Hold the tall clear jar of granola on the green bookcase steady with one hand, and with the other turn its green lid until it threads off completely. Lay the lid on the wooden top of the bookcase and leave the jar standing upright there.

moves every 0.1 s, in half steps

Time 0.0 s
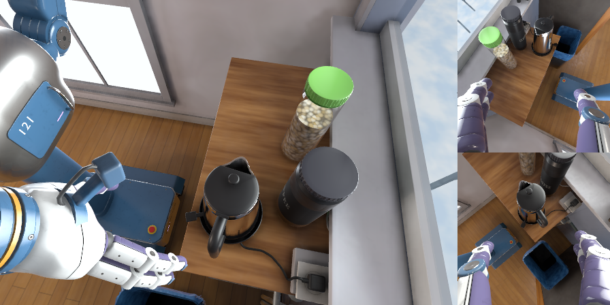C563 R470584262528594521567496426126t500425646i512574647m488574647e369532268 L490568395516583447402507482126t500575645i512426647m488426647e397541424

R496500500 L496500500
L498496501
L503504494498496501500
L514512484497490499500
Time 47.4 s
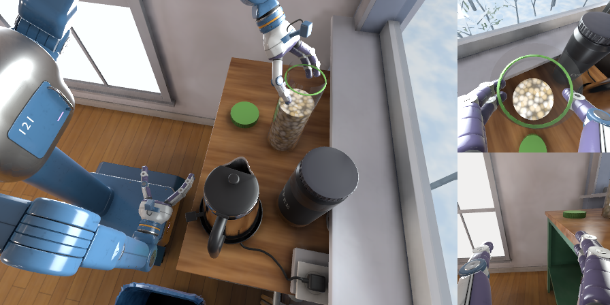C563 R453679317519503598598500481126t500424646i512574646m488574647e429596261 L543618353552572455435500424091t500555646i512447647m488448647e430553391

Lt500467497i500528498m500526498
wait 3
L494492501
L496486500
L503480494
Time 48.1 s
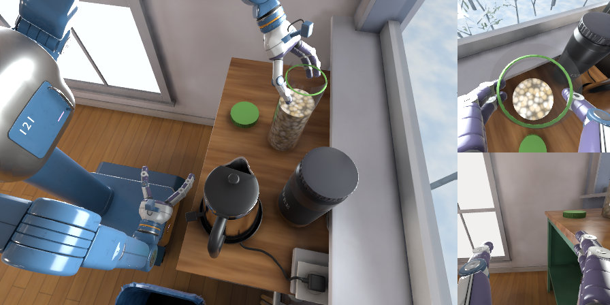C563 R453680317519503598598500481126t500424646i512574646m488574647e429596261 L544617352552572455435499424090t500555646i512447647m488448647e430553390

L513474486
L520476478
L522480473
L518492475
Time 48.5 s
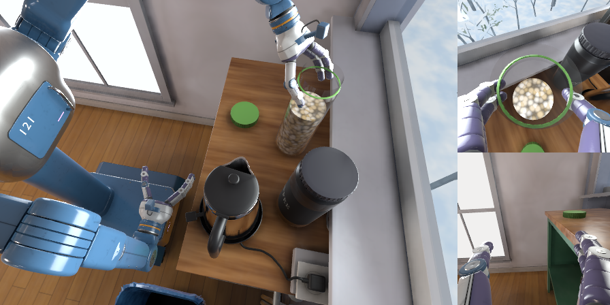C563 R453680317519503598598500481126t500424646i512574646m488574647e429596261 L550615347552573455435500424090t500555646i512447647m488448647e434558386

L514502479500500500500
L502506487
L493502495
L486502498
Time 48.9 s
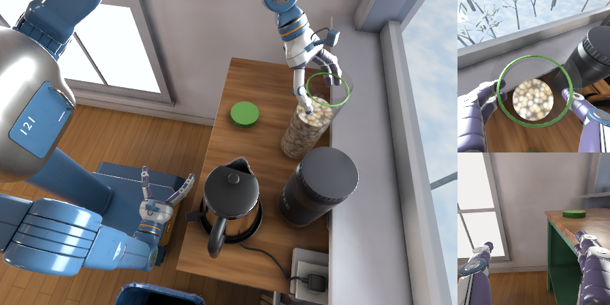C563 R453680317519503598598500481126t500424646i512574646m488574647e429596261 L554616344552573455435500424090t500555646i512447647m488448647e438563383

hold
hold
L481502503
hold
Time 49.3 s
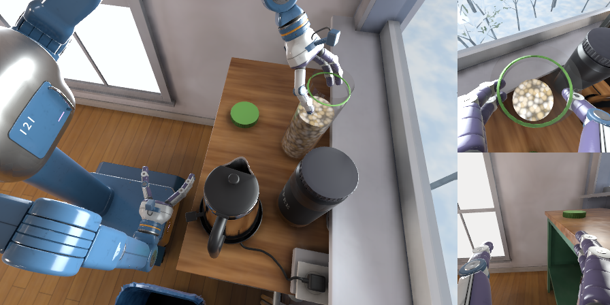C563 R453680317519503598598500481126t500424646i512574646m488574647e429596261 L555616344553572455435500424090t500555646i512447647m488448647e438563383

hold
L479508502
L480512501
L480514501
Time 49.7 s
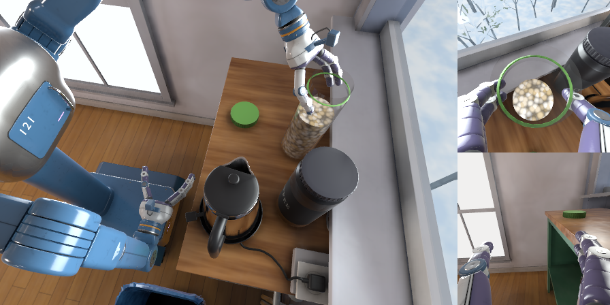C563 R453680317519503598598500481126t500424646i512574646m488574647e429596261 L555616344553572455435500424090t500555646i512447647m488448647e438563383

L480512501
L479510502
L479510502
L481508503
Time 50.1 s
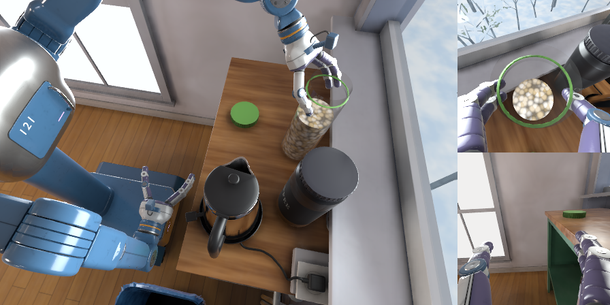C563 R453680317519503598598500481126t500424646i512574646m488574647e429596261 L554617344553572455435500424090t500555646i512447647m488448647e438563383

L483514502t500476499i500521499m500520499
L480514501t500492500i500507500m500507500
R496498500 Lt500501500i500499500m500499500
L482514500t500503500i500497500m500497500
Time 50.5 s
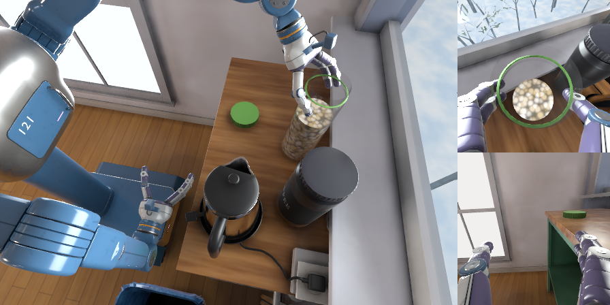C563 R453679317519503598598500481126t500424646i512574646m488574647e429596261 L554618344553572455435500424094t500557646i512446646m488446647e438563383

Lt500505500i500495500m500495500
Lt500515499i500487500m500487500
Li500485500m500483500
Lt500509500m500488500
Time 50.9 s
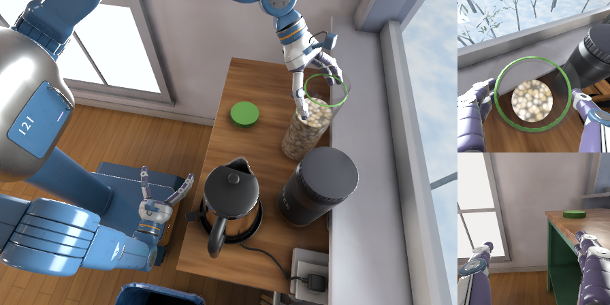C563 R453680317519503598598500481126t500424646i512574646m488574647e429596261 L554618344553572455435500424117t500569645i512435647m488435647e438563383

Li500496500m500496500
Lm500501500
Lt500499500
Li500501500
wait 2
L482504505t500505500i500495500m500495500
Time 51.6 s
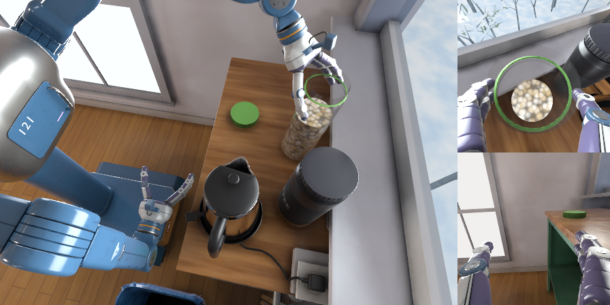C563 R453679317519503598598500481126t500424646i512574646m488574647e429596261 L554618344553572455435500424122t500570645i512431647m488431647e438563383

L478496509
L470482516500500500500
L465468523
L457456529
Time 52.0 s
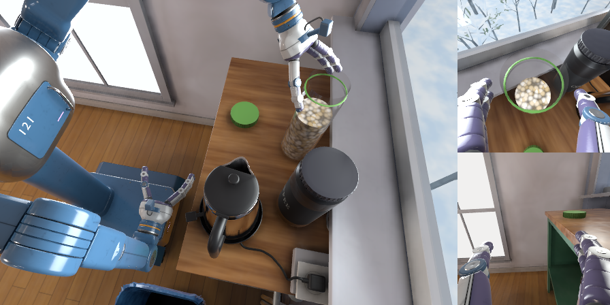C563 R453680317519503598598500481126t500424646i512574646m488574647e429596261 L551613347554571455435501424126t500575645i512426647m488426647e435558385

L451450535
L450446538
L452442537
L459448533
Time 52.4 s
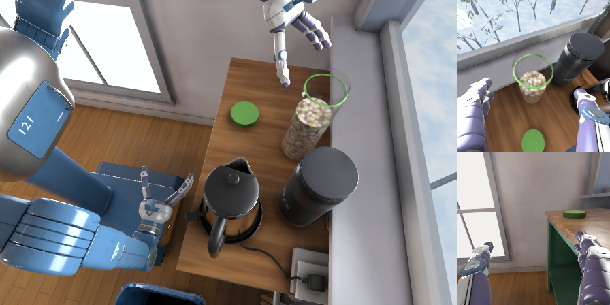C563 R453679317519503598598500481126t500424646i512574646m488574647e429596261 L542601354553572455435500424126t500575645i512426647m488426647e425549392

L466458525
L475472517500500500500
L485482510
L491492505
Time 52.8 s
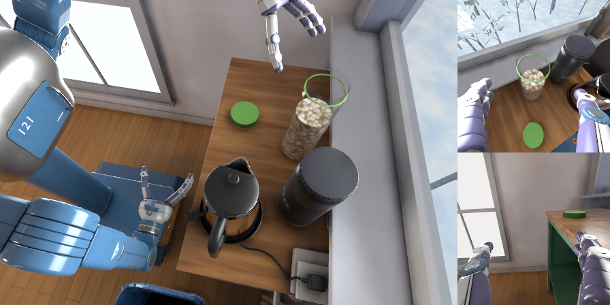C563 R453679317519503598598500481126t500424646i512574646m488574647e429596261 L537595358553572455435500424126t500575645i512426647m488426647e420545395

hold
L495498503
hold
hold
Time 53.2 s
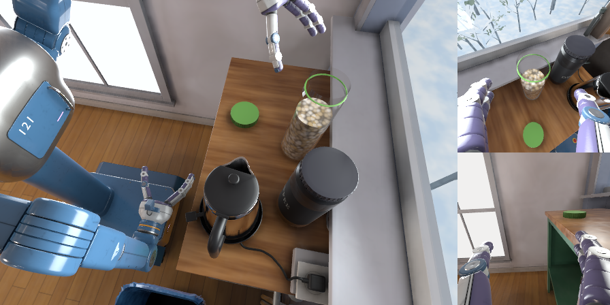C563 R453679317519503598598500481126t500424646i512574646m488574647e429596261 L537595359553572455435500424126t500575645i512426647m488426647e420545395

L494498501
hold
hold
hold
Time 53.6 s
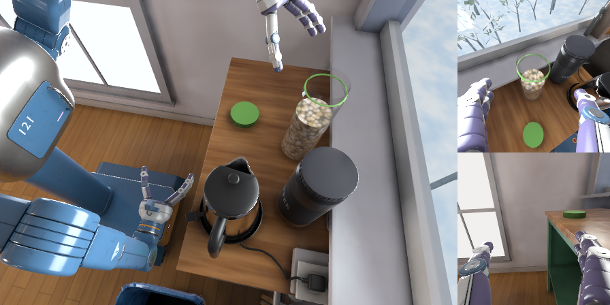C563 R453679317519503598598500481126t500424646i512574646m488574647e429596261 L537595359553572455435500424126t500575645i512426647m488426647e420545395

done
